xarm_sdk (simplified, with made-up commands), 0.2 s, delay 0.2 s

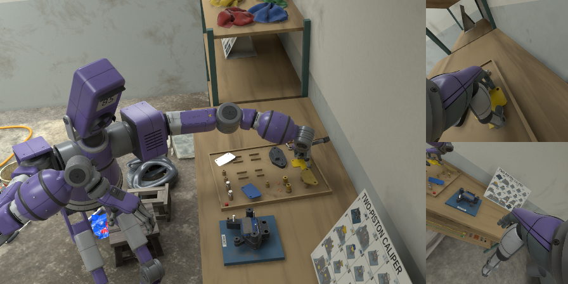R 481 -55 1089, 0 1 -100, 67 74 1, 96, tips 15 -12 123, 21 106 124, 4 106 125, -13 107 122. L 326 764 825, 9 11 -99, 89 -45 4, 28, tips 16 -17 107, 16 -77 107, 6 -44 73, -10 -40 65. Base. Camera 1479 -371 2014, -71 43 -55, 56 83 -7
right.set_servo_cartesian([481.4, -54.6, 1089.2, 179.7, -0.2, 137.6])
right.set_gripper_position(850)
right.move_thumb(15.0, -12.0, 123.1)
right.move_index(21.1, 105.6, 124.2)
right.move_middle(4.0, 106.3, 125.3)
right.move_ring(-12.5, 106.7, 121.6)
left.set_servo_cartesian([325.7, 764.3, 825.3, 178.0, -7.8, 63.7])
left.set_gripper_position(248)
left.move_thumb(16.2, -17.3, 106.6)
left.move_index(16.5, -77.0, 107.1)
left.move_middle(6.3, -43.6, 73.1)
left.move_ring(-10.0, -40.3, 64.7)
base.move(0.0, 0.0, 0.0)

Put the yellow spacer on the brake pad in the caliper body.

right.set_servo_cartesian([481.4, -54.5, 1089.2, 179.7, -0.2, 137.6])
left.set_servo_cartesian([324.3, 763.6, 842.8, 177.7, -7.8, 63.8])
left.set_gripper_position(114)
left.move_thumb(16.2, -22.5, 105.8)
left.move_index(17.1, -70.8, 106.2)
left.move_middle(6.3, -43.7, 68.7)
left.move_ring(-10.0, -40.3, 60.4)
base.move(0.0, -0.1, 0.0)
